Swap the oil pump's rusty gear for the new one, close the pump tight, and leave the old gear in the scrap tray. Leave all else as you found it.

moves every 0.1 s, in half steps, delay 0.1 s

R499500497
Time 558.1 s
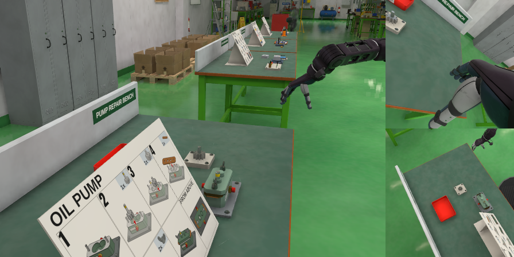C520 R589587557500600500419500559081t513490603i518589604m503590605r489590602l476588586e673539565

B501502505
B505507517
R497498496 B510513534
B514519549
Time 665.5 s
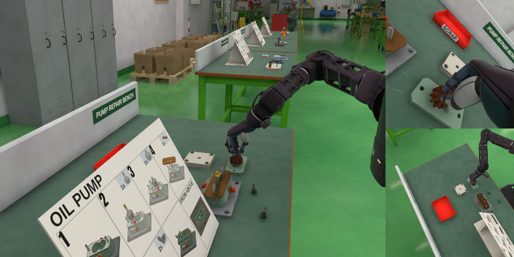C520 R533616515500600500404500526003t513531604i517544605m503549606r489540602l476542592e605551552

R499450497i500495499m501494498l501499500
R493430496502498501500t501509497m501494497
R481416497503498504500t501511496i500494498m500493497
R451432498502500513500t501512495e482468488
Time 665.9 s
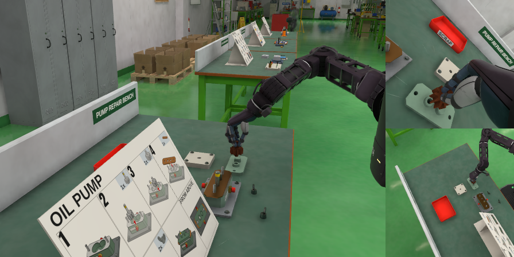C520 R533605515500600500403500526003t513531604i518543606m504549606r489540602l477541592e607547552

R420460497505498521500
R401484498505498523500t500512496m501491496r500499500l500499500
R395496500507498524500
R394500499506498526500e439514474
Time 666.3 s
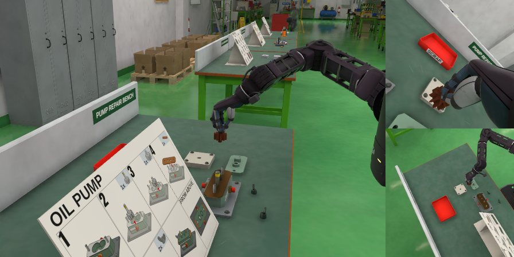C520 R517596516488599503404487525000t513532604i518541605m503549606r489539602l477541592e599543549

R396502498506498526500e441514470
R398502499506498526500e440522468
R396502498507498529500e441530466
R396502498507498529500e441532461
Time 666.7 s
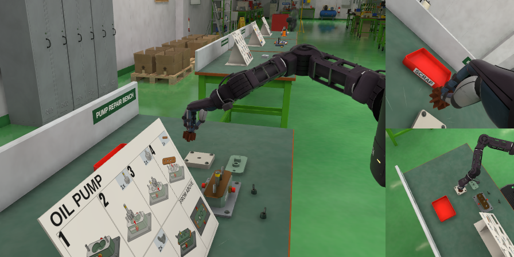C520 R494596516470595507407470522000t513532604i518541605m503549606r489539602l477540592e586546542

R396502498506498526500t499511496m501490495
R396500498506498526500
R398502499507498529500
R404514500506498526500
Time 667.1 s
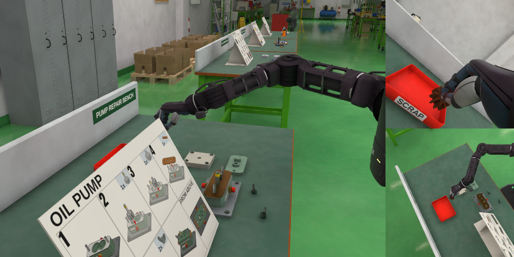C520 R470596517453588510414452519000t513532604i518541605m504549606r489539602l477540592e572553532

R419528499506498522500
R452536497504498514500
R486536497
R500522500i499498500
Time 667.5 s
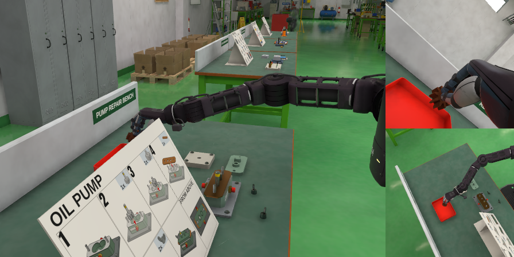C520 R452602517441580512422440516000t513532604i518541605m504549606r489539602l477540592e562567518

R503508499501500503500
hold
hold
hold
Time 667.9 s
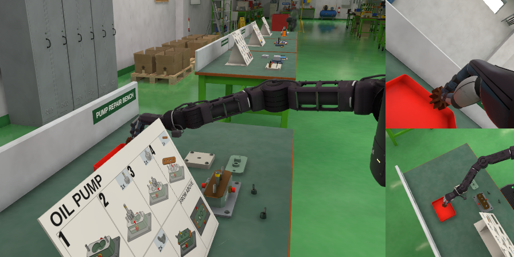C520 R452604517440579512423439516000t512532604i517540605m504549606r489539602l477540592e562569518

Rm500489494
R501506498
R502522501
R502538501e498522487
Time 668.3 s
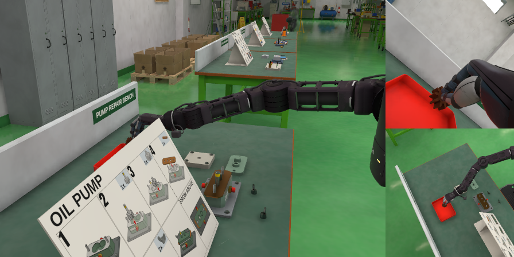C520 R452605517440579512423439516000t512532604i517540605m503549606r489539602l477540592e562569518

R502548501501502503500
R502544501
R503538499
R503524499500500500500
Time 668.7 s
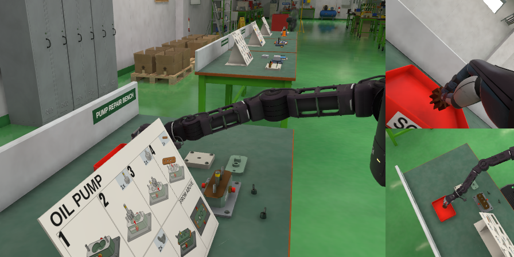C520 R452615518439578513423438516000t512532604i517540605m503549606r489539602l477540592e561576514

R504516497
R502508496
hold
hold
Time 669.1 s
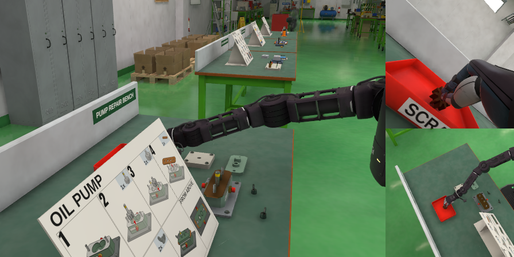C520 R452619518439579513423438516000t512532604i517540605m503549606r489539602l477540592e561580512

hold
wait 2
R503496499
R503494499
hold
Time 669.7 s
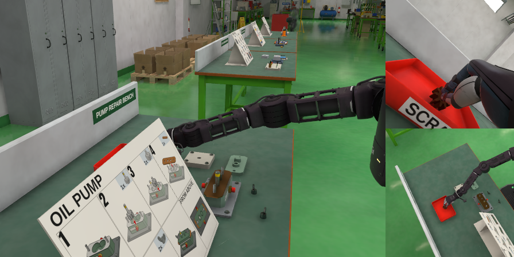C520 R452619518439579513423438516000t512532604i517540605m503549606r489539602l477540592e561580512

hold
Rt498512495m501489494
R502500496t499509497m501492496
Rt500503499i500499500m500497499
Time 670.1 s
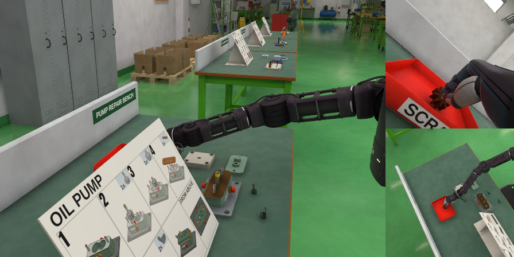C520 R452619518439579513423438516000t512531604i517540605m503549606r489539602l477540592e561580512

Rt500499500i500501500m500501500r500501500l500501500
R509480496t500497500i500504501m500503500r500504500l500504500
R519460494t500495500i500506501m500505499r500506500
R523442495t501488500i500516501m500511499r500516501l499521501
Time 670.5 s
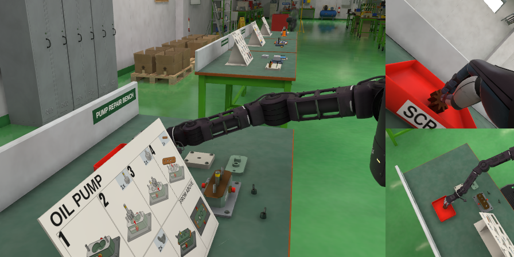C520 R454615518439578513423438516006t512528604i517543605m503552606r489542602l477543592e563577517

R521430495499500497500t501496500i500511500m500503500r500510500l499514500
R532422495498500495500t501487500i500519500m500511500r500516500l499518500e520426547
R552424496497500489500t500479500i500525499m500518500r500523500l499521498e531420556
R579450502494502481500t500475500i500527500m500525500r500529500l501521498
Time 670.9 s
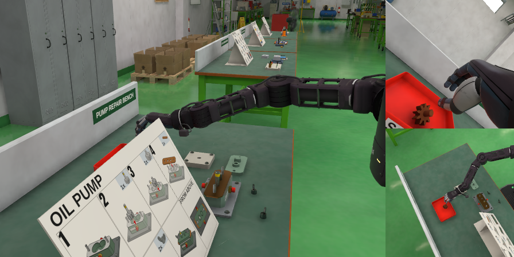C520 R460602517441580513422440517028t513519605i517559606m503560606r489556602l476560593e566567525

R601478502491502475500l500518496
R608494502490500472500r500512499l502509497e564448558
R611498501490500472500l501505498
R609498500492500473500
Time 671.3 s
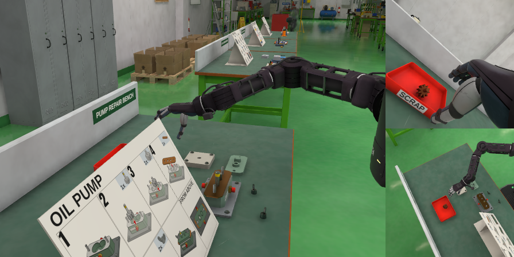C520 R481597518456589508413455521073t513497605i517582606m503582606r489582602l476581590e578555538

R608498502490502472500
R608496502490502472500e566470534
R608496502490500472500
R606498501492500473500
